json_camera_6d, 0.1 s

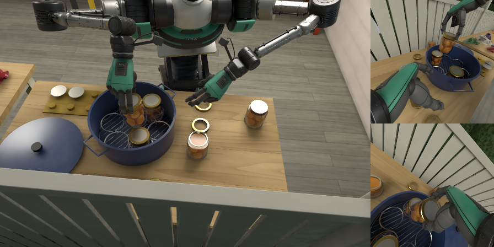R -171 -73 809, -2 59 81, -8 81 -59, 65, tips 15 7 124, 24 86 126, 6 88 126, -10 43 56, -22 42 51. L 39 -116 946, -63 19 76, 43 -72 54, 87, tips 15 4 124, 23 -98 126, 7 -98 125, -10 -40 66, -22 -39 60. Base. Camera 854, 2 -59 -81
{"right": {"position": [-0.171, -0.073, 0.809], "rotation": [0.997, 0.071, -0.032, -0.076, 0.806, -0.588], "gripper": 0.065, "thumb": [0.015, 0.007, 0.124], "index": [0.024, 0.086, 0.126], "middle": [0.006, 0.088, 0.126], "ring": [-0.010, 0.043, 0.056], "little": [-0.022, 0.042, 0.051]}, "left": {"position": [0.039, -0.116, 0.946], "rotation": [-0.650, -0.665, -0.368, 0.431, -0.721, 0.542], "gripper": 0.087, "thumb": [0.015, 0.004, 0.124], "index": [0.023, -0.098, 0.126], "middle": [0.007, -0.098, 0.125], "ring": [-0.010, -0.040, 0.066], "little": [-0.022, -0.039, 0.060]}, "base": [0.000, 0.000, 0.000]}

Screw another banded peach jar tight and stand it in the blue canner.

{"right": {"position": [-0.228, -0.092, 0.820], "rotation": [0.971, -0.182, 0.153, 0.237, 0.787, -0.570], "gripper": 0.050, "thumb": [0.017, 0.044, 0.118], "index": [0.022, 0.068, 0.124], "middle": [0.006, 0.068, 0.122], "ring": [-0.010, 0.043, 0.057], "little": [-0.022, 0.042, 0.051]}, "left": {"position": [0.053, -0.125, 0.975], "rotation": [-0.646, -0.753, -0.121, 0.631, -0.617, 0.471], "gripper": 0.086, "thumb": [0.015, 0.004, 0.124], "index": [0.024, -0.098, 0.126], "middle": [0.007, -0.098, 0.125], "ring": [-0.010, -0.040, 0.066], "little": [-0.022, -0.039, 0.060]}, "base": [0.000, 0.000, 0.000]}
